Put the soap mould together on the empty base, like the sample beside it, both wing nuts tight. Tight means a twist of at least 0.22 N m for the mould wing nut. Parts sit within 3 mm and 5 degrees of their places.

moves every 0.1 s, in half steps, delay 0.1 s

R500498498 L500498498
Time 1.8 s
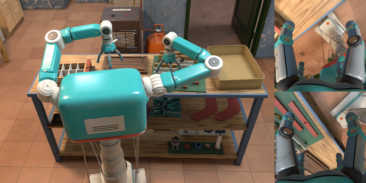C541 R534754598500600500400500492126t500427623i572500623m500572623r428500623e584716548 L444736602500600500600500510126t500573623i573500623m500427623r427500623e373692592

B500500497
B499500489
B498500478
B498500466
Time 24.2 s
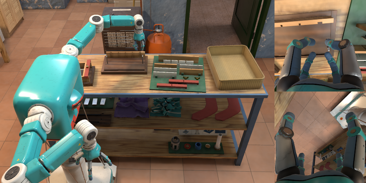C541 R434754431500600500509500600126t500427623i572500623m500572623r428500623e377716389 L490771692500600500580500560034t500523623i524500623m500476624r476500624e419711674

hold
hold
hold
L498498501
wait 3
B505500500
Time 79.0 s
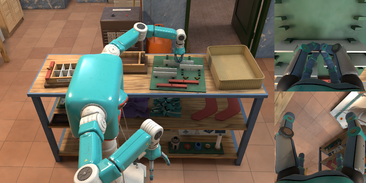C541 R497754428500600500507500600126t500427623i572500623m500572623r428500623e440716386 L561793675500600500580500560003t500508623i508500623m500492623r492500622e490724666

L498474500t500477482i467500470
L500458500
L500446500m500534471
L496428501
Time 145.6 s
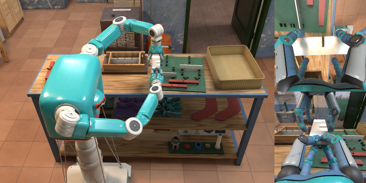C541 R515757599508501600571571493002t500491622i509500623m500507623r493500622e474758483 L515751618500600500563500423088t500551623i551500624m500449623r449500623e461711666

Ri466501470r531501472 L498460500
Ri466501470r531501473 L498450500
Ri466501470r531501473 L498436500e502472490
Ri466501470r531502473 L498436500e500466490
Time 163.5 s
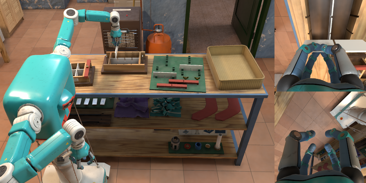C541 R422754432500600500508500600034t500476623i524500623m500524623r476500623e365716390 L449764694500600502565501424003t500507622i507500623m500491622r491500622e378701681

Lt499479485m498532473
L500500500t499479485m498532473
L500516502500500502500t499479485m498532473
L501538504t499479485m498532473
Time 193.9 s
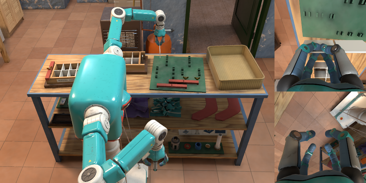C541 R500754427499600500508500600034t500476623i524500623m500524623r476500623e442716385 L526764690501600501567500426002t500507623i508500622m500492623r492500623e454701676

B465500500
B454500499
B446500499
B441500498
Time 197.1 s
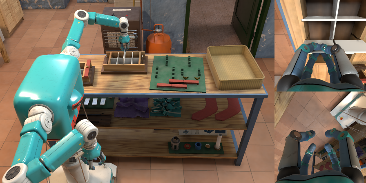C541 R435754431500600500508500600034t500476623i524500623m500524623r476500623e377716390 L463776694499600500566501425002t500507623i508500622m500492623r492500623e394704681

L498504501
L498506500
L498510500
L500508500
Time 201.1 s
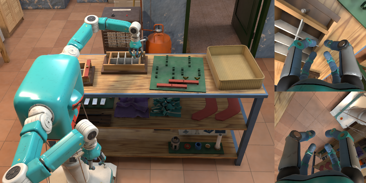C541 R435754431500600500508500600034t500476623i524500623m500524623r476500623e377716390 L485771663500600501596501473029t500521623i521500623m500479623r479500623e412713678

L562500414498452500500
L562500414499452498500
L564498415500450498500
L565498413500450498500
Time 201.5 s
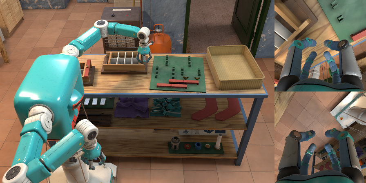C541 R435754431500600500508500600034t500476623i524500623m500524623r476500623e377716390 L499771644500600500600500509029t500521623i521500623m500479623r479500623e428718670

L563498412500452500500
L560498414500452500500
L560498416500454498500
L551498428500460498500
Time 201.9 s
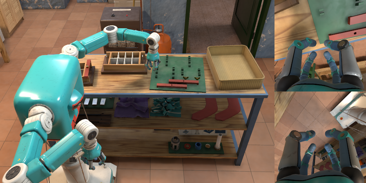C541 R435754431500600500508500600034t500476623i524500623m500524623r476500623e377716390 L512771625500600500590500544029t500521623i521500623m500479623r479500623e444721656

L537498449500470500500
L519498472500484500500
L507498489500494498500
hold
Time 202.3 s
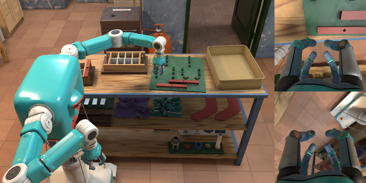C541 R435754431500600500508500600034t500476623i524500623m500524623r476500623e377716390 L519771615500600500580500560028t500521623i521500623m500479623r479500623e453722644

hold
hold
hold
B504500500
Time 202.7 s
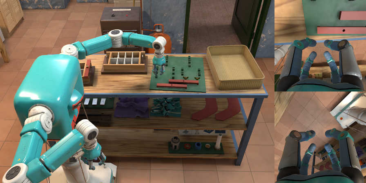C541 R435754431500600500508500600034t500476623i524500623m500524623r476500623e377716390 L519771615500600501580499560028t500521623i521500623m500479623r479500623e453722644

B516500500
B531500499
B542500499
B544500499
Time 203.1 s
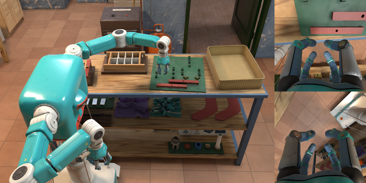C541 R444754431500600500508500600034t500476623i524500623m500524623r476500623e384716389 L529771614501600501580499560028t500521623i521500623m500479623r479500623e460722643

L498496500 B537500499
B523500499
hold
hold
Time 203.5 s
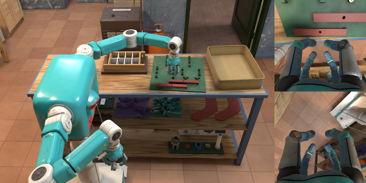C541 R458754429499600500508500600034t500476623i524500623m500524623r476500623e399716388 L542772613500600501580500560028t500521623i521500623m500479623r479500623e475722642

hold
hold
hold
hold
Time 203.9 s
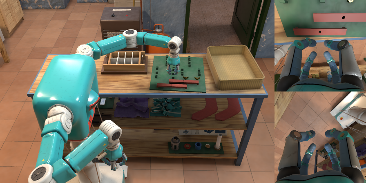C541 R458754429500600500508500600034t500476623i524500623m500524623r476500623e400716388 L542771613500600501580500560028t500521623i521500623m500479623r479500623e475722642

hold
hold
hold
L498516501t500508500i508500500m500492500r492500500 B500500500
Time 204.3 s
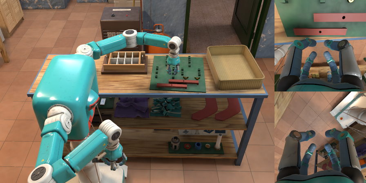C541 R457754429500600500508500600034t500476623i524500623m500524623r476500623e400716388 L542771613500600501580499560028t500521623i521500623m500479623r479500623e475722642

L498534501t500512500i512500500m500489500r488500500
L498550501
L500556500
L498558501
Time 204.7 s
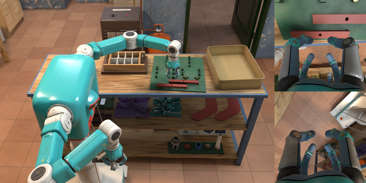C541 R457754429500600500508500600034t500476623i524500623m500524623r476500623e400716388 L542782613500600501580500560050t500532623i532500623m500469623r468500623e475727642

L498558501
L498560501
L498558501
L498546500
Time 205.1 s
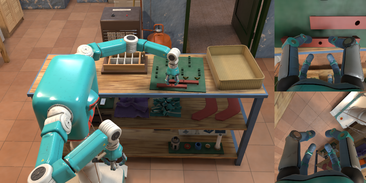C541 R457754429500600500508500600034t500476623i524500623m500524623r476500623e400716388 L542795614500600500580500560051t500532623i533500623m500468623r467500623e475734642

L500532500
L500514500
hold
hold
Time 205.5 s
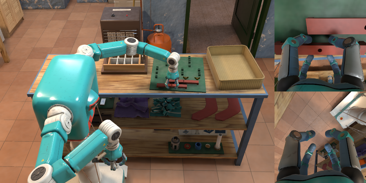C541 R457754429500600500508500600034t500476623i524500623m500524623r476500623e400716388 L542800614500600500580499560051t500532623i533500623m500468623r467500623e475736641

L498496501
hold
hold
Lt500495500i495500500m500504500r505500500
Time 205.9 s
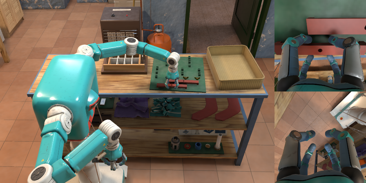C541 R457754429500600500508500600034t500476623i524500623m500524623r476500623e400716388 L542799614500600500580499560051t500532623i533500623m500468623r467500623e475736641

hold
Lr505500500
Lt500495500i495500500m500504500r505500500
Li495500500m500504500r505500500
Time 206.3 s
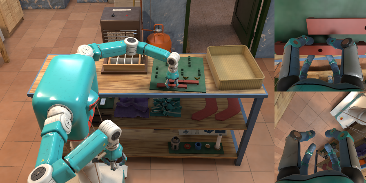C541 R457754429500600500508500600034t500476623i524500623m500524623r476500623e400716388 L542799614500600500580499560041t500526623i527500623m500472623r473500623e475736641

Lt500495500r505500500
Lt500499500i499500500m500499500r501500500
Lt500490496i486500494m500514495r515500494
Lt500480490i472500485m500528486r529500484
Lt500474485i465500478m500536478r537500476
L498488500i467500479m500534479r535500477
L498474500
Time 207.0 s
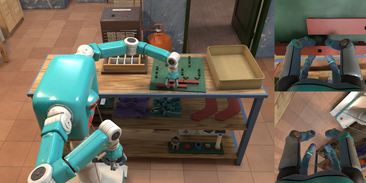C541 R457754429500600500508500600034t500476623i524500623m500524623r476500623e400716388 L542799614500600500580499560034t500523622i523500622m500476622r476500622e475736641

L500450502
L499424504
L491406512500508500500
L479400528500518502500
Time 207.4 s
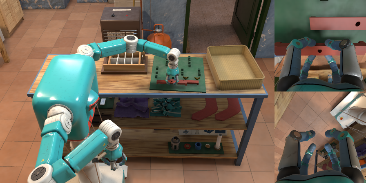C541 R457754429500600500508500600034t500476623i524500623m500524623r476500623e400716388 L542790614500600501580499560033t500523622i523500622m500476622r477500622e475731642

L463414549500530502500
L450438570498544500500
L440462584500552500500
L435482589500556500500
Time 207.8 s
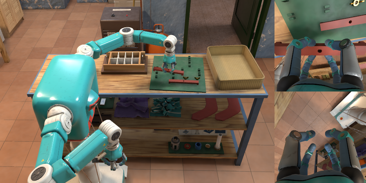C541 R457754429500600500508500600034t500476623i524500623m500524623r476500623e400716388 L535772624500600500591500541033t500523622i523500622m500476622r477500622e468722653

L435494591500558500500
L435498591500558500500
L435496591500558500500
L435496591500558500500
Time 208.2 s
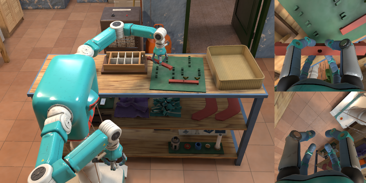C541 R457754430500600500508500600034t500476623i524500623m500524623r476500623e400716388 L521771644501600500600499499033t500523622i523500622m500476622r477500622e452719668

L435496591500558502500
L435496591500558502500
L435498591500558500500
L437498590500558500500
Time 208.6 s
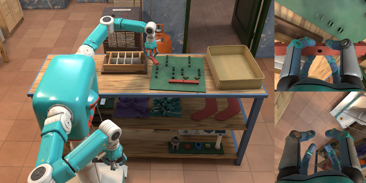C541 R457754430500600500508500600034t500476623i524500623m500524623r476500623e400716388 L507771664500600500590500457033t500523622i523500622m500476622r477500622e435714676

L447496575500550500500
L460496554500536500500
L475498533500522500500
L490498514
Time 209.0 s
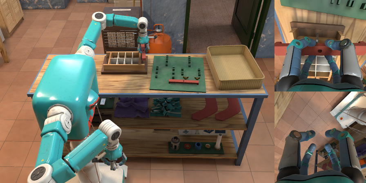C541 R457754430500600500508500600034t500476623i524500623m500524623r476500623e400716388 L496771681501600500568499427033t500523622i523500622m500476622r477500622e422707679

hold
hold
L500512498500502500500
L501528496
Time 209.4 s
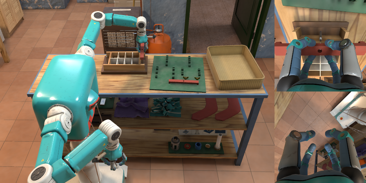C541 R457754429500600500508500600034t500476623i524500623m500524623r476500623e400716388 L495771682501600500567499426033t500523622i523500622m500476622r477500622e423708679

L501534496500502500500
L500528498
L500516500
hold
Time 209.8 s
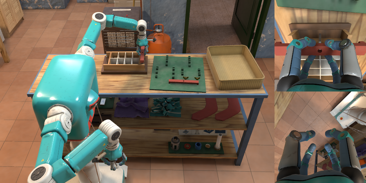C541 R457754430500600500508500600034t500476623i524500623m500524623r476500623e400716388 L495778682501600500566499425033t500523622i523500622m500476622r477500622e423709679

hold
hold
L498502500
L498508500
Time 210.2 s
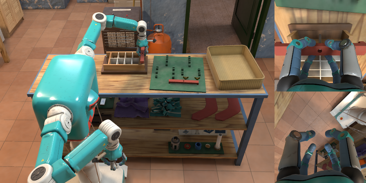C541 R457754429500600500508500600034t500476623i524500623m500524623r476500623e400716388 L495778682501600500566499425033t500523622i523500622m500476622r477500622e424710679

L498512500
L498514500
L498516500i468500480m499533479
L500518500
